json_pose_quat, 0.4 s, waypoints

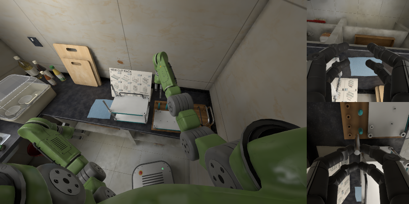R 649 -141 275, 0 0 -100, -96 26 0, 8, tips 18 -13 147, 18 11 147, -18 7 144, -18 -6 144. L 393 436 215, 22 -5 -97, 26 97 1, 32, tips 18 24 147, 18 -24 147, -18 -23 147, -18 24 146. Base. Camera 106 -11 876, 57 -9 -81, -16 -99 0
{"right": {"position": [0.649, -0.141, 0.275], "rotation": [0.001, 0.607, -0.795, 0.000], "gripper": 0.008, "thumb": [0.018, -0.013, 0.147], "index": [0.018, 0.011, 0.147], "middle": [-0.018, 0.007, 0.144], "ring": [-0.018, -0.006, 0.144]}, "left": {"position": [0.393, 0.436, 0.215], "rotation": [0.112, 0.131, 0.985, -0.012], "gripper": 0.032, "thumb": [0.018, 0.024, 0.147], "index": [0.018, -0.024, 0.147], "middle": [-0.018, -0.023, 0.147], "ring": [-0.018, 0.024, 0.146]}, "base": [0.000, 0.000, 0.000]}

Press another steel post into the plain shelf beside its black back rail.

{"right": {"position": [0.656, -0.047, 0.316], "rotation": [0.000, 0.607, -0.795, -0.002], "gripper": 0.000, "thumb": [0.018, -0.008, 0.145], "index": [0.018, 0.005, 0.145], "middle": [-0.018, 0.008, 0.145]}, "left": {"position": [0.393, 0.437, 0.214], "rotation": [0.112, 0.131, 0.985, -0.013], "ring": [-0.018, 0.023, 0.147]}}
